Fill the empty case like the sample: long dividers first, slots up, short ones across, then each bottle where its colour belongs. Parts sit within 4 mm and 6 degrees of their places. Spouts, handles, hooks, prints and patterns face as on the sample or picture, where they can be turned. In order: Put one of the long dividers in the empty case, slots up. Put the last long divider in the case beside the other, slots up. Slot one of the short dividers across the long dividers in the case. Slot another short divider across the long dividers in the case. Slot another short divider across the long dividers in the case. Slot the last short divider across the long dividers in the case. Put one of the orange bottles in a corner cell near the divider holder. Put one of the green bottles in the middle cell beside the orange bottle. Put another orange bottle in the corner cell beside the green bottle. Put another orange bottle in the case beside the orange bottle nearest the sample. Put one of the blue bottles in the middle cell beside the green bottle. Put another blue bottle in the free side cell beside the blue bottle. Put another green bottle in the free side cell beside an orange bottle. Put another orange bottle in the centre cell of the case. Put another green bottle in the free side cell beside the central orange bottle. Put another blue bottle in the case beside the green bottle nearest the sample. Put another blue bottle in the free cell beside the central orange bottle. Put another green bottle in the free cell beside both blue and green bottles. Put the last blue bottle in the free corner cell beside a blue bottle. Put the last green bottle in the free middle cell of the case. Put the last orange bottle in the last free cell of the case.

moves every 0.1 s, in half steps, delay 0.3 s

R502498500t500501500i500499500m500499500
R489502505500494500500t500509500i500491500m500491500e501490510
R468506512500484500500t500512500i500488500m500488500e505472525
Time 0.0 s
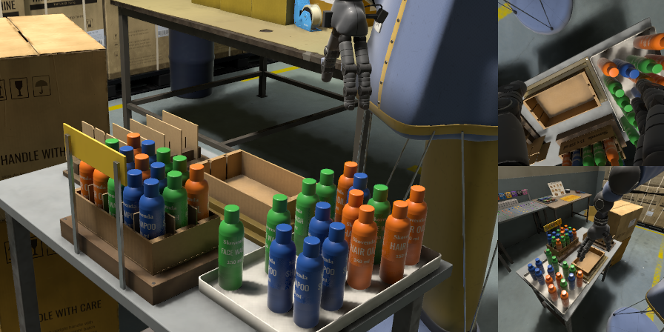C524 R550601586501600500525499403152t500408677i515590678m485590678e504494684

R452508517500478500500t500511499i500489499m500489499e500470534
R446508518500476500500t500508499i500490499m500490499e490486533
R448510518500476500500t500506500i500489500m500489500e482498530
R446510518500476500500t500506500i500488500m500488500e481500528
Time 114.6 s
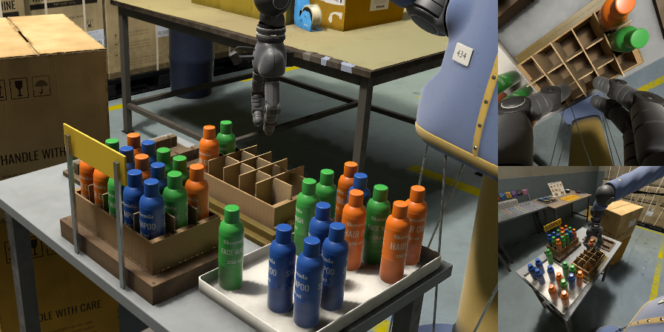C524 R515625592500600500487500599030t500473676i515526678m485526678e501500693

R583498441498532500500
R581498443498532500500
R581500443500530498500
R577502444500530498500e509504423
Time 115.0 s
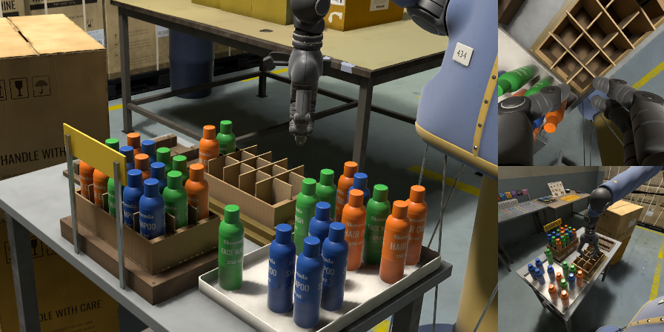C524 R533624580500600500510500599030t500473676i515526678m485526678e502497676

R564506455500526500500e508504434
R548506467498520500500e505506454
R526502485
R511500495
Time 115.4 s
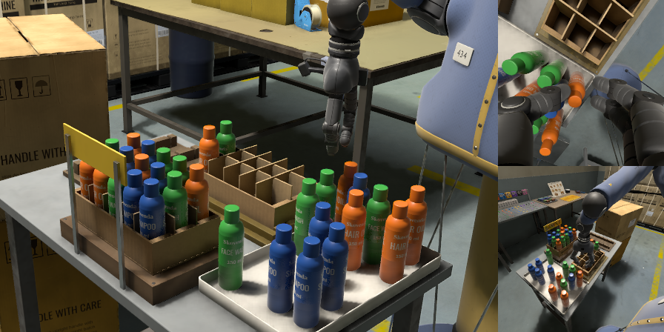C524 R549625568500600500532500595030t500473676i515526678m485526678e504497658

hold
hold
R502518498
R502538498
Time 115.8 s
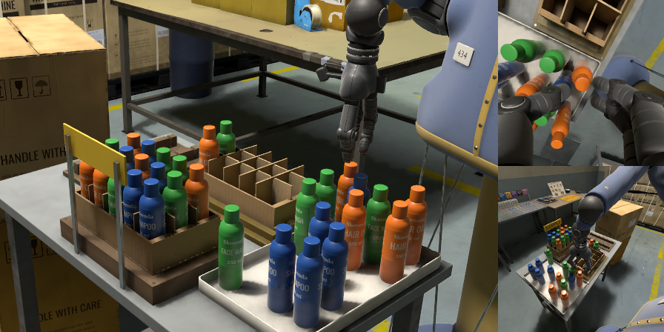C524 R555626564500600500541500591030t500473676i515526678m485526678e506497651

R502546500
R502538500
R504522500
hold
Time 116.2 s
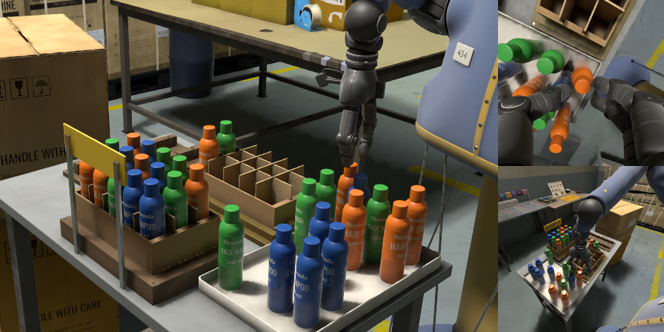C524 R555630564501600500540500592030t500473676i515526678m485526678e504500649

hold
hold
Rt500504500i500495500m500496500
Rt500505500i500494500m500495500
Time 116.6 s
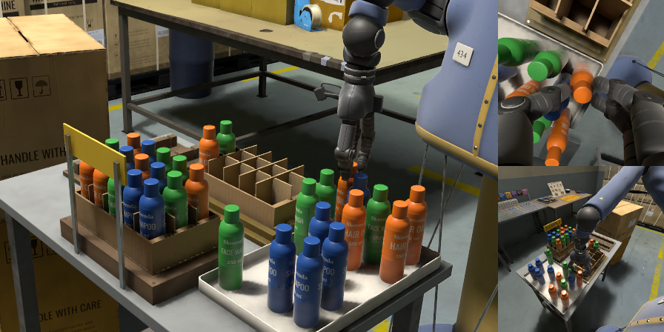C524 R555636564501600500540500592030t500473676i515526678m485526678e502504647

Ri500494500
Rt500505500i500494500m500495500
Rt500505500i500494500m500495500
Rt500499500i500499499m500495500
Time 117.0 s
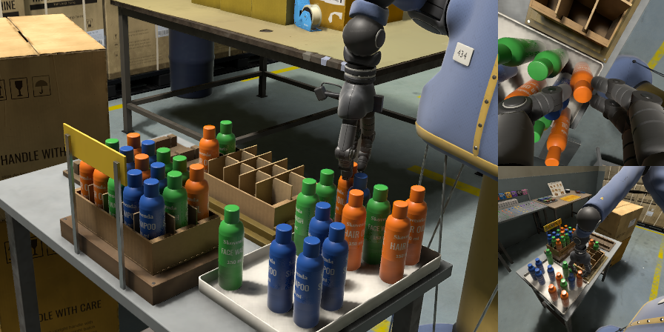C524 R555635564501600499540500592024t500476676i515522678m485523678e502504647

Rt500502499i500497498m500499499
Rt500506498i500494498m500497499
Rt500511496i500492498m500496498
R502498498t500508497i500494498
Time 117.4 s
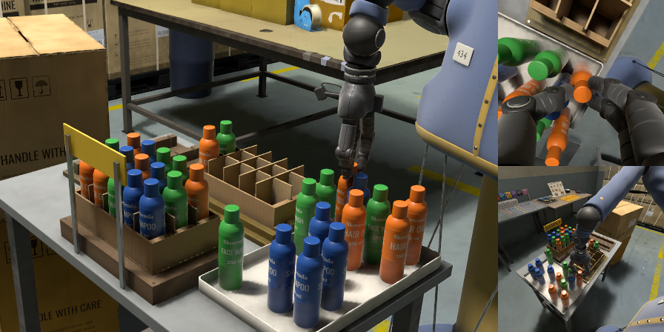C524 R555635564501600499540500592018t500478677i515519679m485519678e502503647

R502492498
R502468498500498500500i500493498
R504438500500496500500e519460526
R504410500500488500500
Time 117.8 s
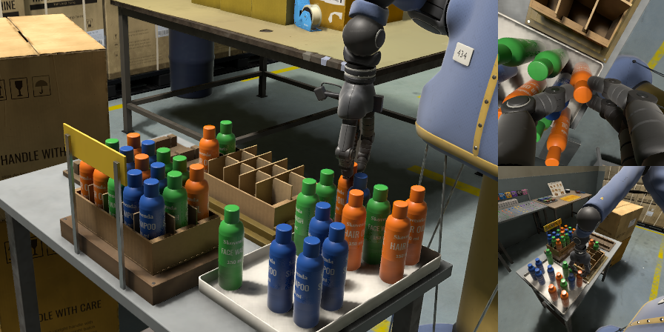C524 R555635564501600499540500592016t500480676i515518678m485519678e502504647

R500394502502480500500t500508497m500495498
R489392511502474500500t500509497i500492497m500494498
R475402525502472500500t500510497i500491497e528448572
R455422545502470500500e518462589
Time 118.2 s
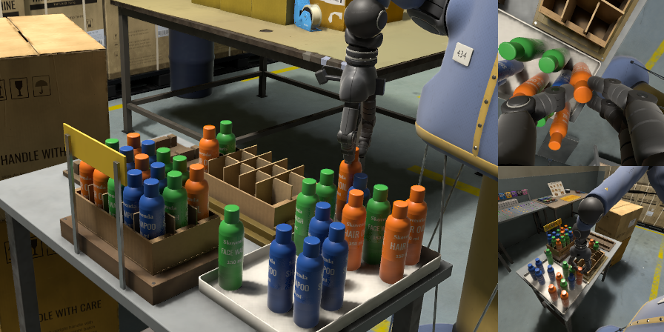C524 R555624564501600499536500593016t500480676i515518678m485519678e506496652

R441446562502470500500e507480597
R429472572502472500500m500493498e497498598
R425490576502474500500e493508596
R425496574502476500500e493514594
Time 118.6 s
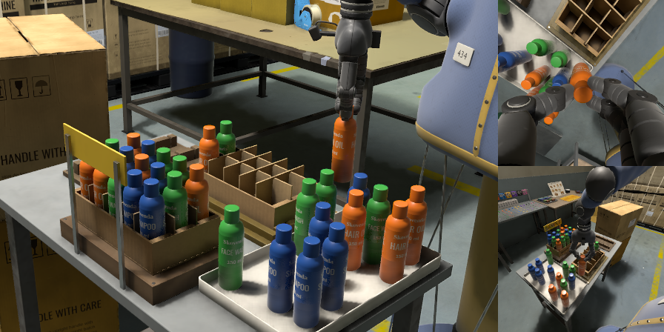C524 R550604569500600500517500599016t500480676i515518678m485519678e511485667

R427498574502478502500e496516590
R427498576502478502500e498516588
R427498576502476502500e500518587
R427496574502476502500e503520581
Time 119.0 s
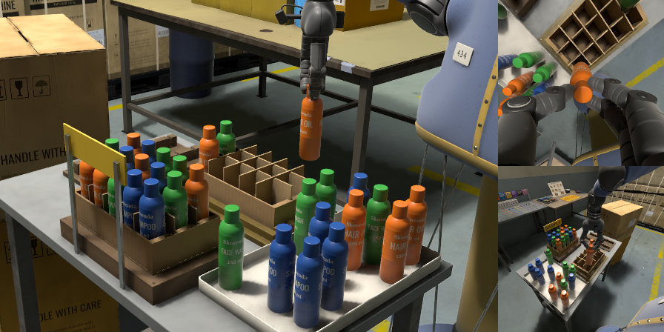C524 R533601585501600500497500600016t500480677i515518678m485518678e510486688

R429498572502478500500e505520575
R431498571502480500500e506520571
R434500569502480502500e507520565
R445500556502482502500
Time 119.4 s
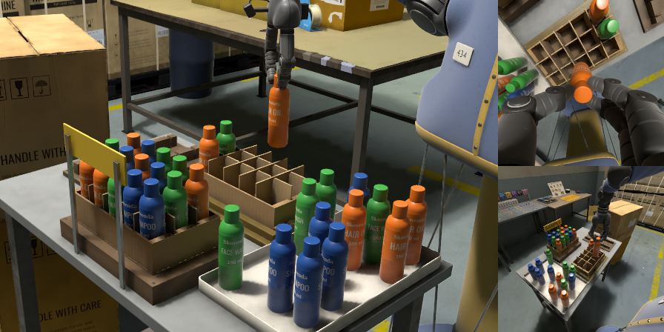C524 R517601601500600500480500598016t500480677i515518678m485518678e510490707

R461502542502486502500
R480500520502492502500
R495498506
hold
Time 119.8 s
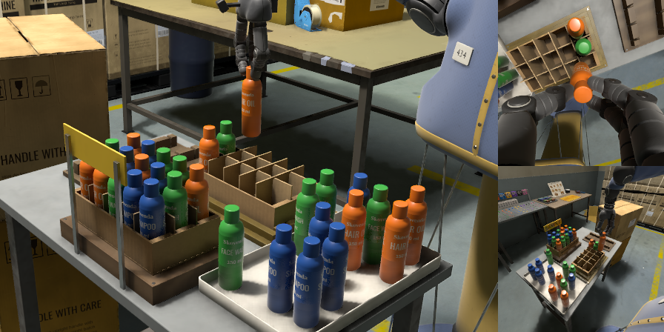C524 R503601615501600500466500594016t500480677i515518678m485518678e512494721

R504496498502500502500
R502500500
R502516500500504502500
R502532500500508502500
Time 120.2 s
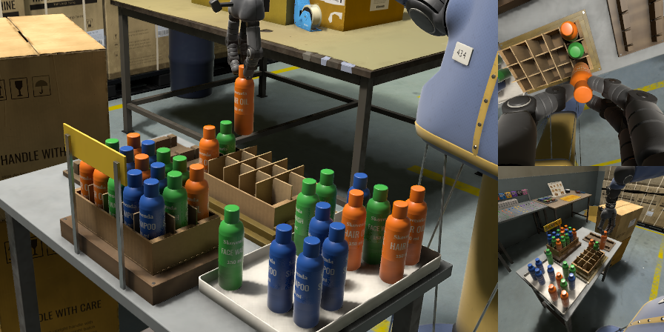C524 R500602618500600501463499593016t500480677i515518678m485518678e512495724

R502536500500508502500
R502534500e490518501
R504538498e488520501
R504546498e482526498
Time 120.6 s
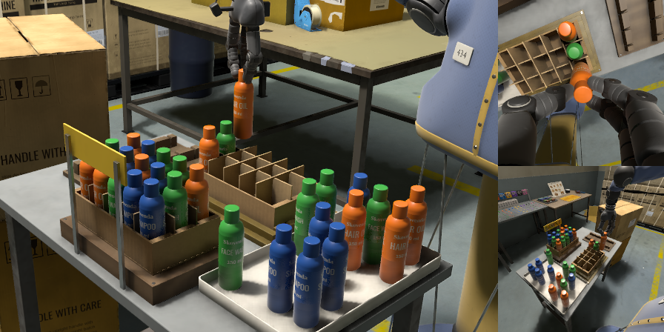C524 R499605618499600501465499594016t500480677i515518678m485518678e510496723

R502562498e474534495
R502572500e472540495
R504570500e474540495
R504556500e478534495
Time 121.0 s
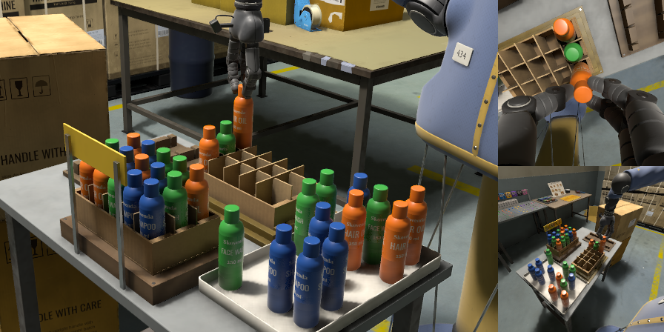C524 R499615618499600501467498594016t500480677i515518678m485518678e508500722

R504538498e484526498
R504522498e490518501
R502508498
hold
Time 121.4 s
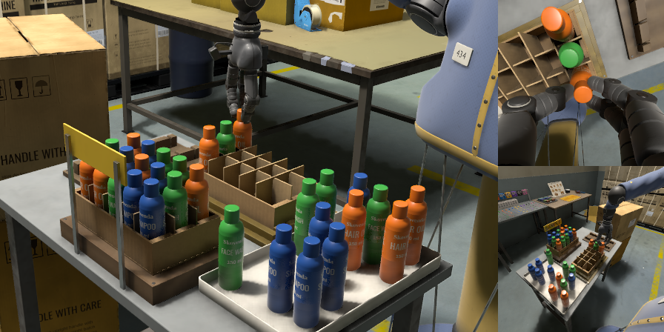C524 R499629618499600501467498594016t500480677i515518678m485518678e503507719

hold
Rt500507497i500494498m500495498
R502498500t500502499i500498499m500498499
R502496500t500499500i500501500m500501500
Rt500498500i500502500m500502500
R504494498t500497500i500503500m500503500
R504490498t500496500i500504500m500504500
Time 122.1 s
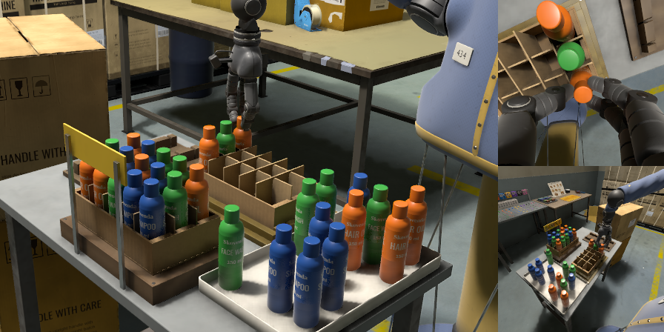C524 R499632618499600501467499594017t500479676i515519678m485519678e501509719

R502470498498500498500t500495500i500506500m500505500
R505454493t500497500i500504500
R522458464498502498500
R544476433e493478441
R556492412500504500500e488476414
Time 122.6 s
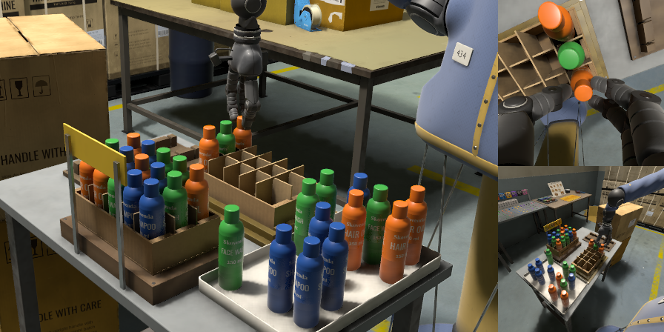C524 R499630618499600501467499594026t500475677i515524679m485523678e502508720

R559494406500506500500e488482408
R559496408e488488410
R557496410498504500500e490492408
R559496410498504500500e493492407
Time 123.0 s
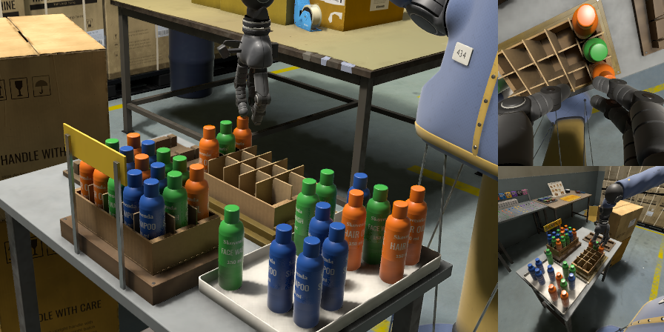C524 R506624606500600500468500595030t500473677i515526679m485525678e502502709

R559498410498506500500e497496405
R559498408e501498405
R559498408500504500500e503500404
R559496410500504500500e505500406
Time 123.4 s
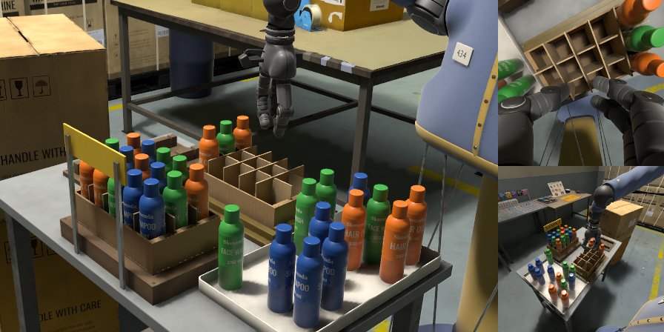C524 R519624588500600500472500596030t500473677i515526679m485526678e501499687

R556498412498506500500e508502410
R556500412e511504409
R556498412498504500500e515506409
R554498414498504500500e518506412
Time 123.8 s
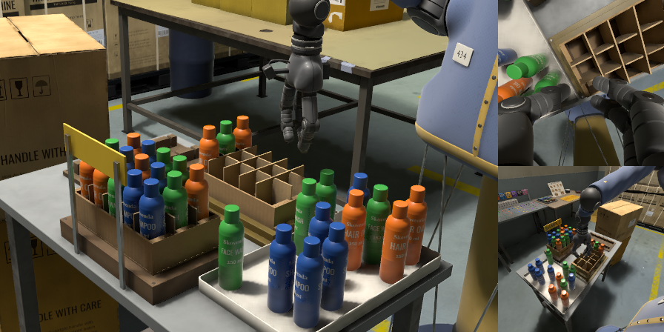C524 R531624568500600501475499597030t500473677i515526679m485526678e503497666

R554500416498504500500e522508414
R552500417500504500500e522510416
R551502423500504500500e523512420
R544504435498504500500e519512436
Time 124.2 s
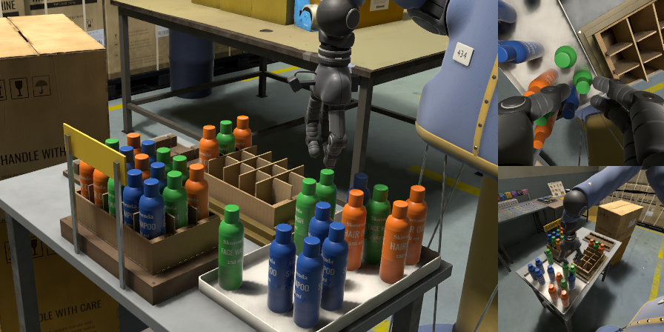C524 R542624550500600500478500598030t500473677i515526679m485526678e507497645

R532506451
R517502474498502500500
hold
R502498500
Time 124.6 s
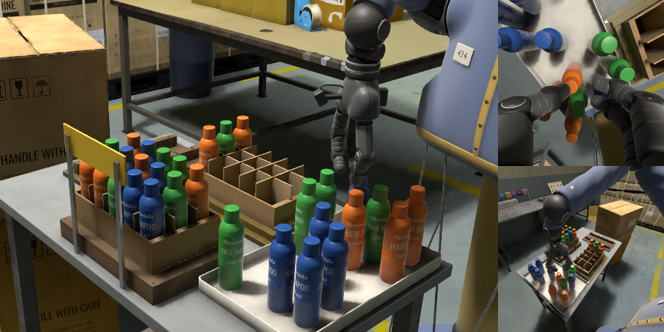C524 R553625534500600500481500598030t500473677i515526679m485526678e513499628

hold
hold
hold
R502518500
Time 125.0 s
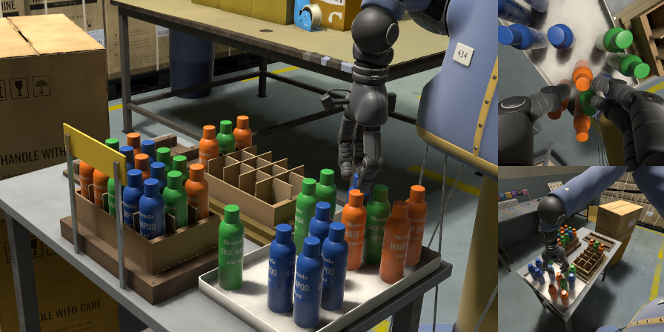C524 R555626531501600500482500598030t500473677i515526679m485526678e514499625

R502538500
R502546500
R502540498
R504522498
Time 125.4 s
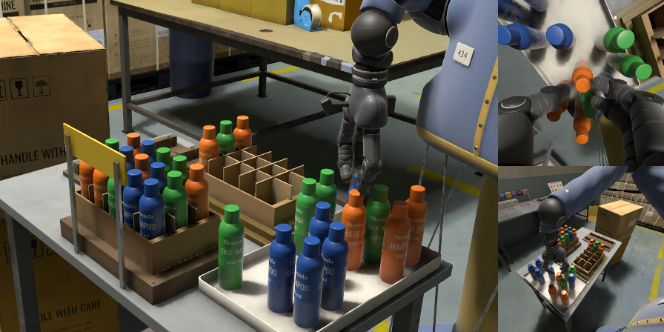C524 R555628531501600500482500598030t500473677i515526679m485526678e513500625

hold
R504498500
hold
hold
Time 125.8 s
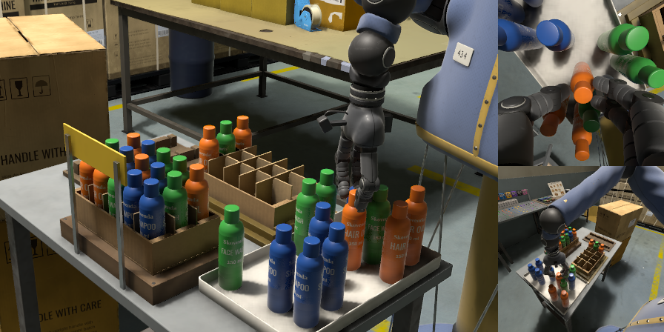C524 R554635531501600500482500598030t500473677i515526679m485526678e511506622

R502498498
Rt500505500i500494499m500495500
hold
Rt500505500i500494500m500495500
Rt500505500i500495500m500495500
Rt500505500i500495500m500495500
